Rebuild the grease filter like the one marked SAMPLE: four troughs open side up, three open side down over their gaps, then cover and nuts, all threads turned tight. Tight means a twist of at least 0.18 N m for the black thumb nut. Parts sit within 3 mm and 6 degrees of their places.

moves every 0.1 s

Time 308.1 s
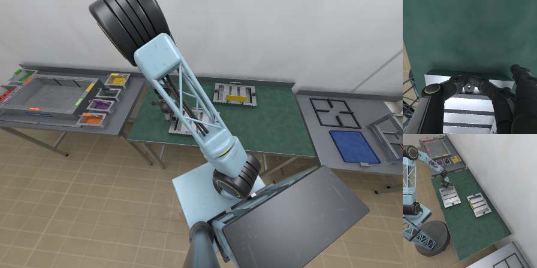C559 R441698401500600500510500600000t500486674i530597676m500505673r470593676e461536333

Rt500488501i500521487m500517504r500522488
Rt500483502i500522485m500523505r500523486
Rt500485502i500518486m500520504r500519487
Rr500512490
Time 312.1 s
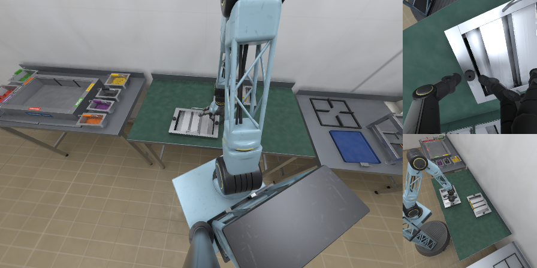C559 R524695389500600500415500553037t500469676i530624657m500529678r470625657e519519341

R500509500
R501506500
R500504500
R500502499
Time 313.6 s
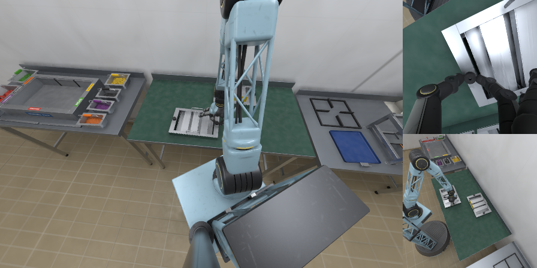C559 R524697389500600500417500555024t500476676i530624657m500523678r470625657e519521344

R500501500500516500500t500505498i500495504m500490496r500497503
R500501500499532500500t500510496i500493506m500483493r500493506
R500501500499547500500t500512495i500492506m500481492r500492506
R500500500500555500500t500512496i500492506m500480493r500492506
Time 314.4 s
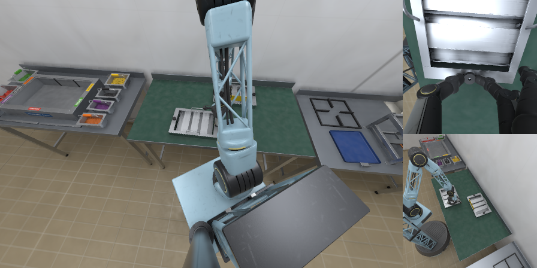C559 R525697389500600500522500598020t500477675i530608669m500520677r470609669e505523344

R500500500500557500500i500492505r500492505
R500500500499557500500i500492504r500492505
R500500500500557500500t500513495i500491504r500493504e468509500
R499500501500556500500
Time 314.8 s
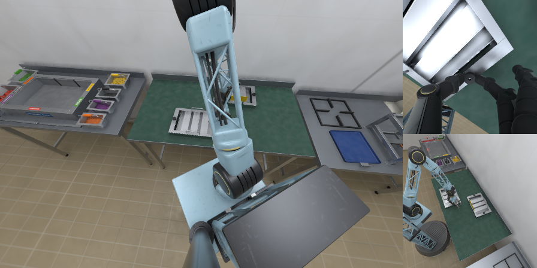C559 R525697389500600500585500552020t500477675i530598674m500520677r470600674e494526344

R500500501500555499500
R500500501499554499500
R500500501499553500500
R500500501500551500500
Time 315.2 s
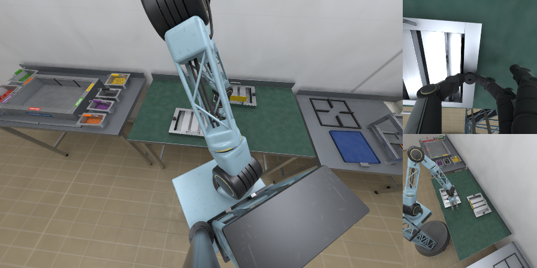C559 R525697389500600500598500479020t500477675i530595675m500521678r470598675e482531344

R501500501500550500500
R500500501500550499500e471515498
R500500501500550499500
R500500501500549499500
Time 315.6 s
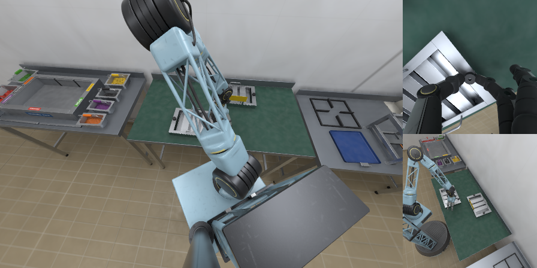C559 R524697389500600500561500421020t500477675i530595675m500521678r470598676e471536343

R501500501500548500500e475517500
R501500501500548500500
R501500501500548500500
R501500500500548500500
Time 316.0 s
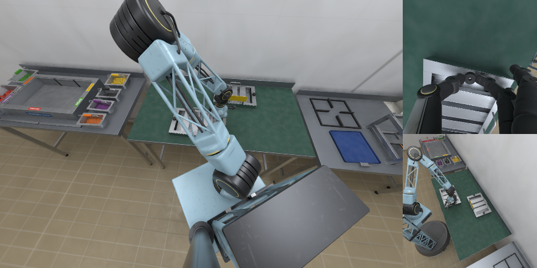C559 R524697389500600500498500400020t500477675i530595675m500521678r470598676e461542343

R501500500500541500500e482516500
R501500500500524500500
hold
hold
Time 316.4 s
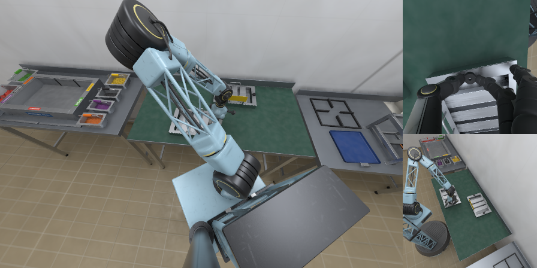C559 R525697389500600500461500408020t500477675i530595675m500521678r470598676e456547343

hold
R501500500500498500500t500510497m500483494
R501500500500496500500t500504499m500493498
R500500500500494500500t500499500m500500501
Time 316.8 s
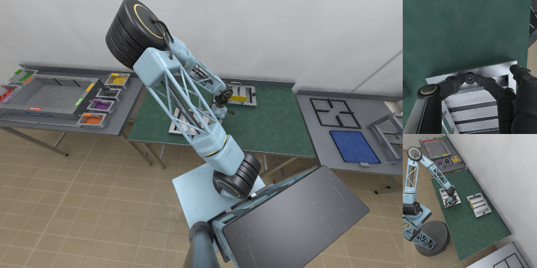C559 R524697389500600501463500407021t500477675i530595675m500522678r470598676e456546343

R500500500500491500500m500501500
R500498500500487500500t500499500
R500495500500482500500t500499500m500500499
R501493500500480500500t500498500i500502499m500501499r500502499
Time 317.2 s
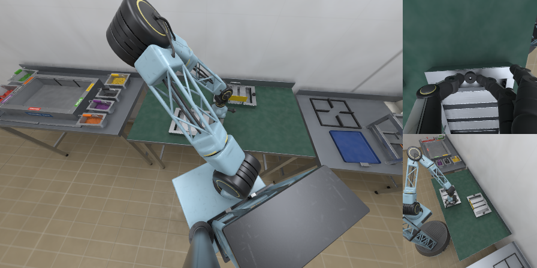C559 R524696389500600500479500402025t500476675i530595675m500524679r470598676e459544342

R501492500500478500500t500493500i500508496m500506499r500508496
R501495500500468500500t500494500i500515492r500516491
R500498499500458500500i500521487m500504500r500515490
R500500499500451500500i500518489r500510492e522485500
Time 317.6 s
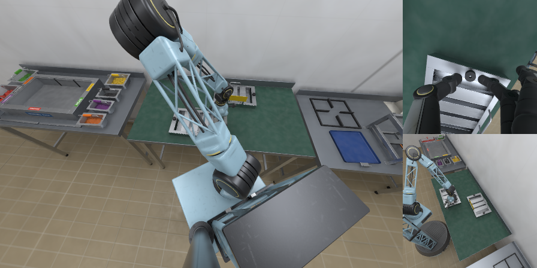C559 R525694389500600500522500402036t500470676i530609668m500529678r470612668e466538341

R500500500500450500500i500514490r500506495
R499500500500450500500r500507494
R500499500500450500500i500503497r500515487
R500499500500448500500i500505496r500514488
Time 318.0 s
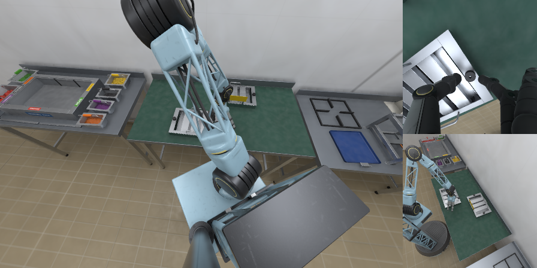C559 R524694389500600500574500432037t500469676i530621661m500529678r470613667e475532341

R500499500500447501500i500505496
R500500500500446501500
R500500500501446501500r500505496e528488500
R500500500501446500500r500504496
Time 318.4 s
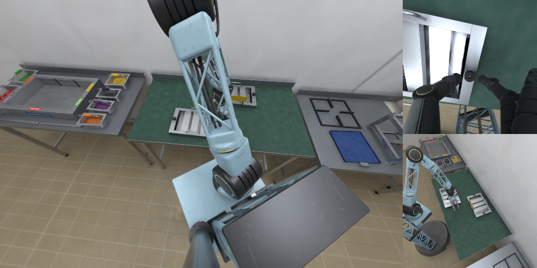C559 R524694389500600500600500510037t500469676i530624658m500529678r470623659e487526341

R500499499500446500500r500502498
R500499499500445500500
R500500500500443501500
R500500500500441501500
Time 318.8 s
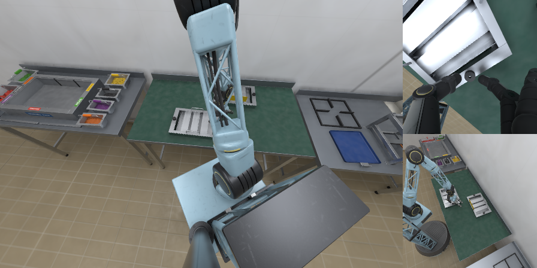C559 R524694389500600500564500577037t500469676i530623658m500529678r470625657e498523341

R501500500500441500500
R500499500500441500500
R500499500500441501500
R500500500500440501500
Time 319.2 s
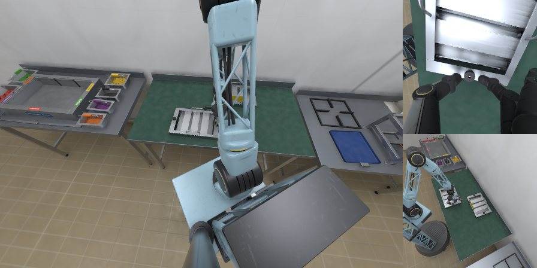C559 R524694389500600500497500600037t500469676i530623658m500529678r470625657e509520341

R501500500500440501500
R500500500500441500500
R500499500500441500500
R500500499500441501500e521499501
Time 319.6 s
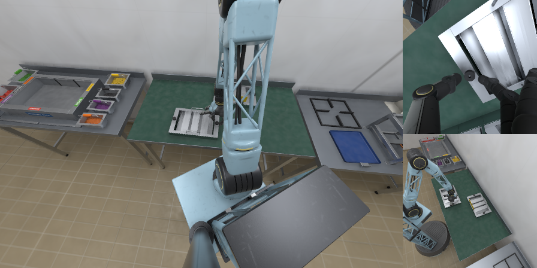C559 R524694389500600500418500557037t500469676i530623658m500529678r470625657e519519342

R501500500500440501500
R501500500500440501500
R500500500500441500500
R500500500500441500500
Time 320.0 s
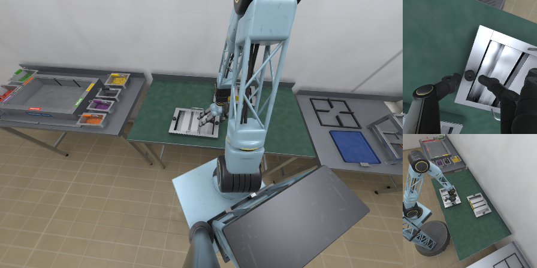C559 R524694389500600500401500487037t500469676i530623658m500529678r470625657e528519342

R500500500500441501500
R500500500500441501500
R501500500500441501500
R499500500501440500500
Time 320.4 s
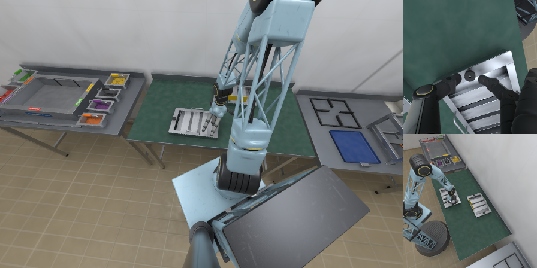C559 R524694389500600500452500412037t500469676i530623658m500529678r470625657e538520342

R500501500501447500500
R500505500500462501500e513504505
R500507500499475501500e510506508
R499508500500480500500e513507508
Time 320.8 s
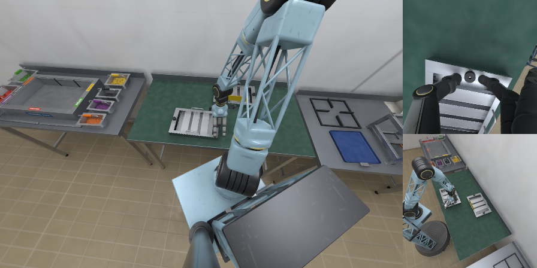C559 R524695389500600500505500400037t500469676i530623658m500529678r470625657e544522344

R500505500501484500500e514506505
hold
R500500500500498500500
hold
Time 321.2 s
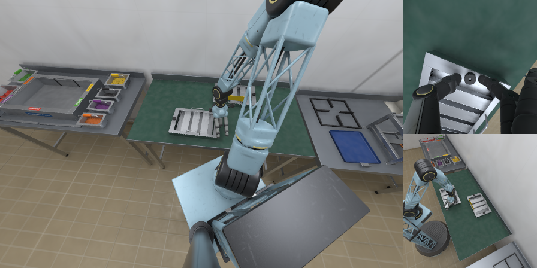C559 R524697389500600500523500403037t500469676i530623658m500529678r470625657e548523345

hold
R500500500500501500500t500501500m500499500
Rt500504500m500496500
R499500499500501500500t500508500m500492500
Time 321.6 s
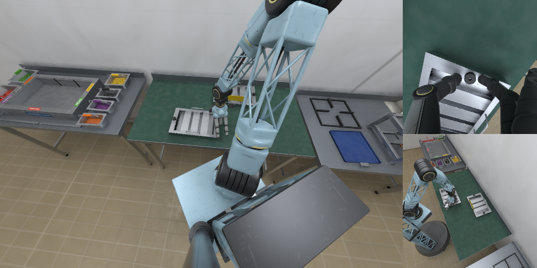C559 R524697389500600500522500402036t500470676i530623658m500529678r470625657e547523345

R499500499500502500500t500510500m500490500
Rt500503500i500501499m500495499r500499501
R500500500500502500500t500512496i500498501m500481493r500494505
Rt500523490i500495504m500466483r500493506
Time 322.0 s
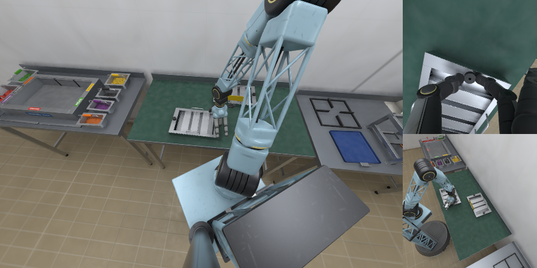C559 R524697389500600500520500402022t500476676i530622660m500521678r470623658e547523345

R500500500500502500500t500529486i500493506m500458476r500492506
R500500500500507500500i500494505m500459477r500492506
R500500500500515500500t500529486i500495504m500458476r500492506
R500500500500531500500i500495503r500492505
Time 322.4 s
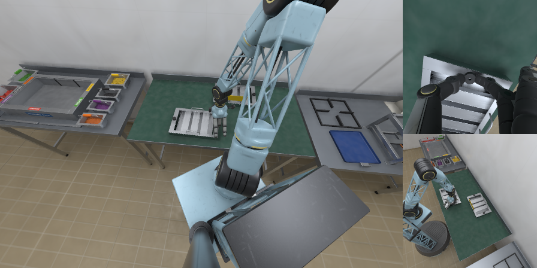C559 R524697389500600500509500400019t500478675i530612667m500520677r470613666e546523346

R500500500500545500500r500492505
R500500500500554500500i500498501r500492505
R500500499500555500500r500492505
R500500499500555499500m500458477r500492505
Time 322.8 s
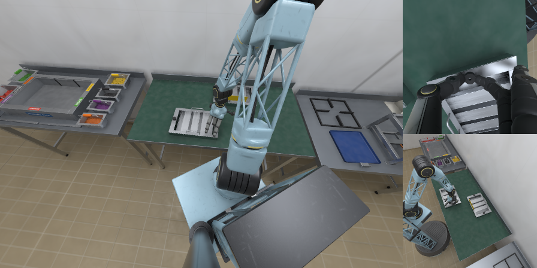C559 R524697389500600500453500412019t500478675i530603673m500520677r470605671e538522345

R500500499499555499500
R499500499499556500500
R500500499500556500500
R500500499500555499500
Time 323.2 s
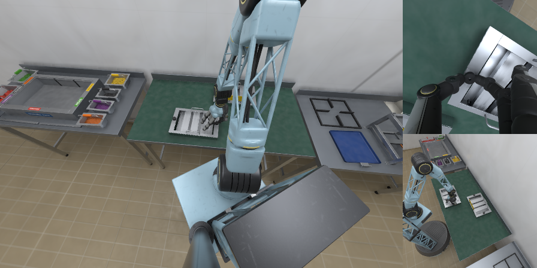C559 R524697389499600500402499480019t500478675i530603673m500520677r470598675e530521345

R499500499500555499500e473500499
R499500499499555500500
R499500499500555500500
R499500499499555499500
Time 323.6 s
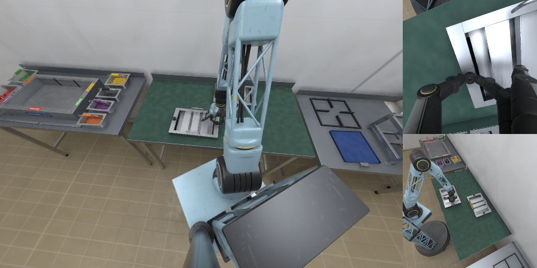C559 R524697389499600500416499554019t500478675i530603673m500520677r470598675e521521345

R498500499499555499500
R498500499499555500500
R499500499500555500500e474503499
R498500499500555499500
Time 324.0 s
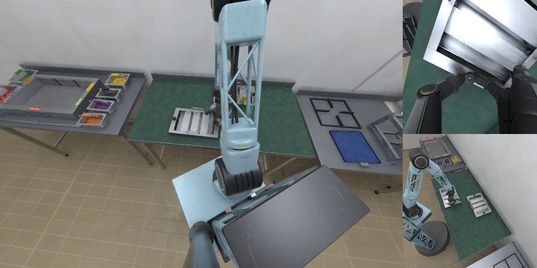C559 R524697389499600500467500595019t500478675i530603673m500520677r470598675e512522345

R498500499499555499500
R498500500499555500500
R498500500500555500500
R498500500500555499500
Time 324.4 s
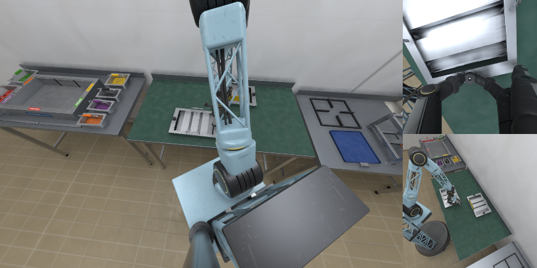C559 R524698389500600500551500586019t500478675i530603673m500520677r470598675e502524344

R498500500499552500500
R498500500499534500500
R499500500500514500500
hold
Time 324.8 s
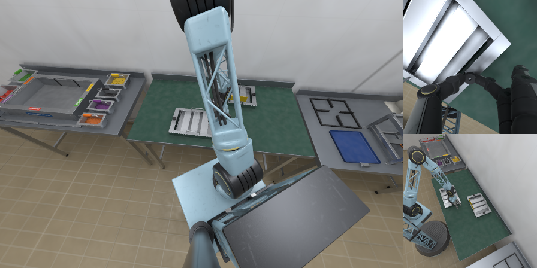C559 R524697389500600500586500551019t500478675i530603673m500520677r470598675e495526344

hold
R498500500499517500500
R498500500499536500500
R498500501500547500500e473510499
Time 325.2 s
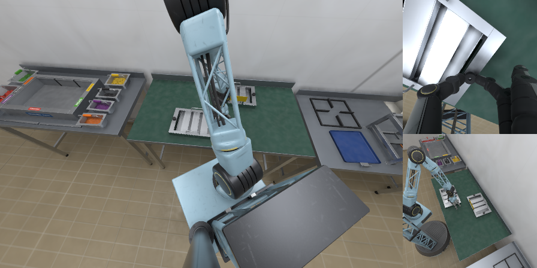C559 R524697389500600500596500529019t500478675i530603673m500520677r470598675e491527344

R499500500500548500500
R499500501500547500500
R499501501500544500500
R499500501500529500500
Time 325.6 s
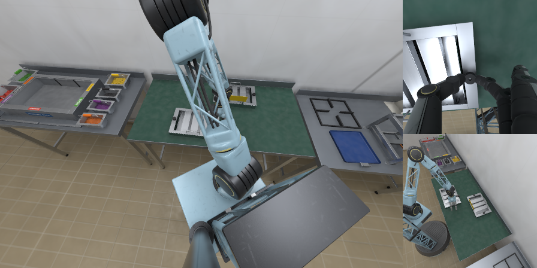C559 R524697389500600500596500472019t500478675i530603673m500520677r470598675e481531343

hold
hold
R500500500500499501500
hold
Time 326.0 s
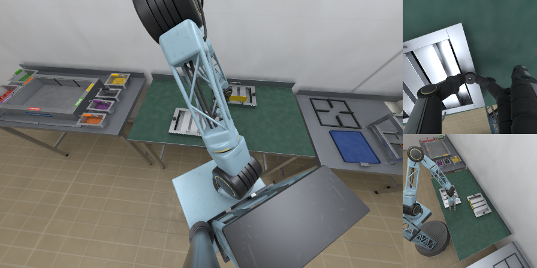C559 R524697389500600500589500455019t500478675i530603673m500520677r470598675e479531343

hold
R499500500500512500500
R499500501500525500500e484509500
R499500501500532500500
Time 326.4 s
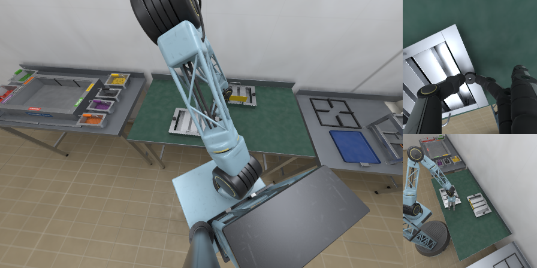C559 R524697389500600500581500441019t500478675i530603673m500520677r470598675e477533343

R500500500500530500500
R500500500500520500500
hold
hold
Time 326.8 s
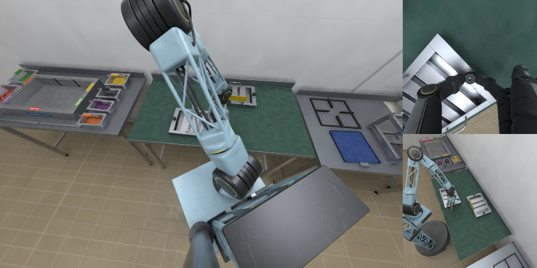C559 R524697389500600500561500421019t500478675i530603673m500520677r470598675e472535343

hold
R500500500500512501500
R500500500500525501500
R500500500500532500500
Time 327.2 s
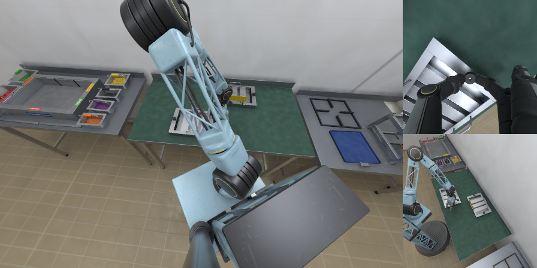C559 R524697389500600500548500412019t500478675i530603673m500520677r470598675e470537343

R500500500500530500500e482511499
R500500500500520500500
hold
hold
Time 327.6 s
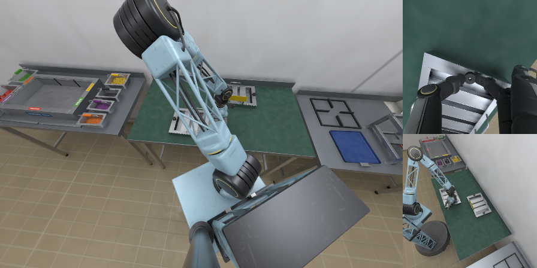C559 R524697389500600500520500402019t500478675i530603673m500520677r470598675e465540343

hold
R500500500500516500500
R500500500500530500500
R500500500500526500500
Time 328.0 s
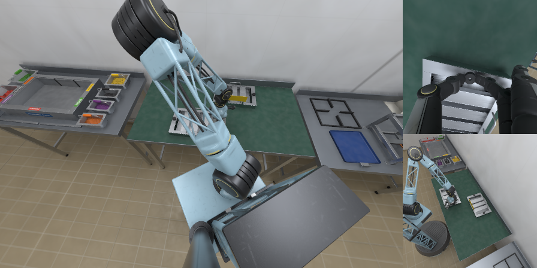C559 R524697389500600500501500400019t500478675i530603673m500520677r470598675e463542343

hold
R500500500500502500500
hold
hold
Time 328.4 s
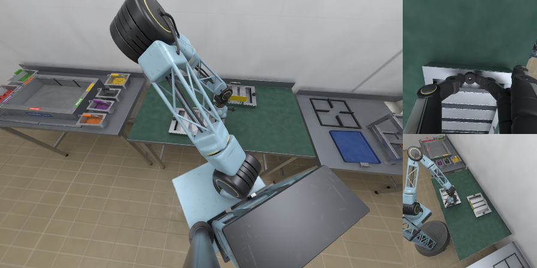C559 R524697389500600500491500400019t500478675i530603673m500520677r470598675e461543343

hold
R500500500501499500500t500515495i500503498m500477491
R500500500501497500500t500499500i500501500m500499500
R500499500500495500500m500500501
R500499500500492500500m500500499
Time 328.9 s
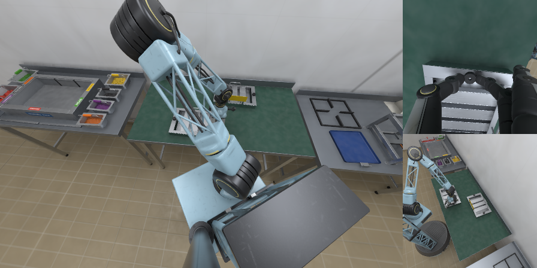C559 R524697389500600500494500400023t500476675i530603674m500522678r470598675e462542343

R500497500500487500500t500500499m500500499
R500495500500483500500t500499499m500500499r500502499
R500493500500481500500t500495500i500505497m500504500r500506497
R500492500500478500500t500493500i500513491m500506500r500515491e509489494
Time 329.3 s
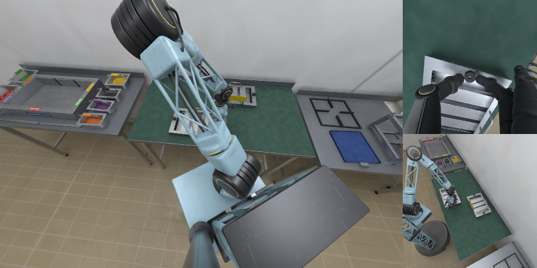C559 R524696389500600500516500401026t500474675i530604673m500524677r470600674e465539342

R500495500500468500500t500495501i500511492r500514491e515487496
R500498500501458500500t500497501i500513489r500512491e521485498
R500500500501452501500i500511491m500501501r500511491
R501499500500449500500i500510492r500511491
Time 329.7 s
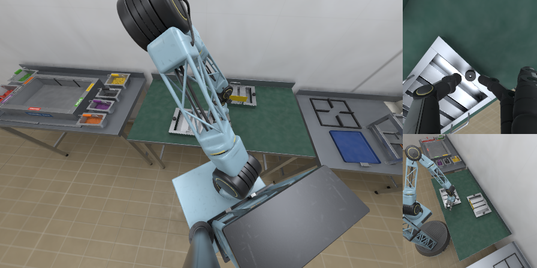C559 R524694389500600500557500418036t500469676i530614666m500529677r470614665e473533341

R500499500500448500500i500508494
R500500500500447500500
R500500499500447501500i500504496
R500500500500446501500r500501499
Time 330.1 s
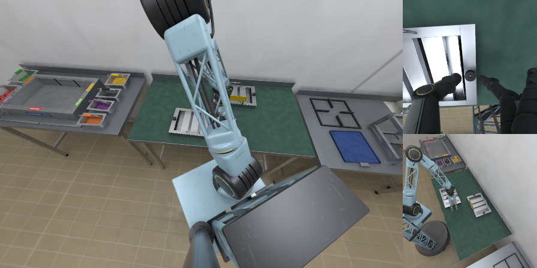C559 R524694389500600500597500476037t500469676i530622659m500529678r470624658e485527341

R500499500500446500500
R500499500500445500500e525491499
R500499499500445501500
R500500500500443501500
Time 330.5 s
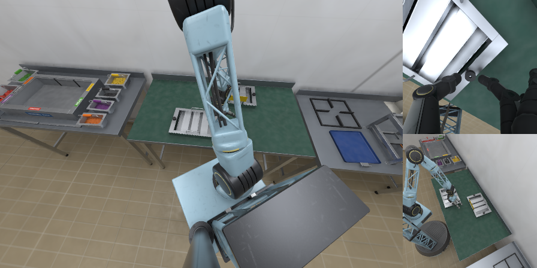C559 R524694389500600500586500550037t500469676i530624657m500529678r470624657e496523341

R501500500500442501500
R500500500501441500500
R500500499500441500500
R500499500500441501500
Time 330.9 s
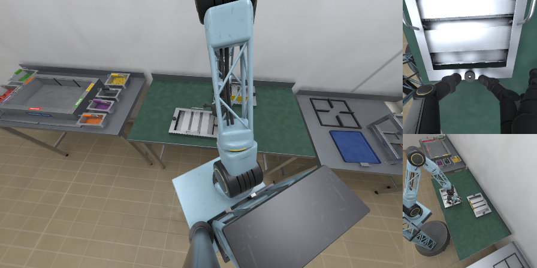C559 R524694389501600500513500599037t500469676i530624657m500529678r470624657e507521341

R501500500500441501500e524496502
R501500500500441501500
R500500499500441500500
R500499500500441500500
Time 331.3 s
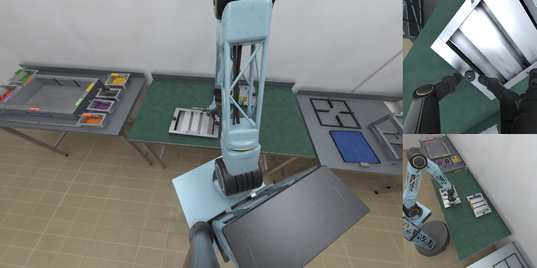C559 R524694389500600500444500583037t500469676i530624657m500529678r470624657e516520342

R500499500500441501500
R500500500500441501500
R500501500500442501500
R500503500500453500500
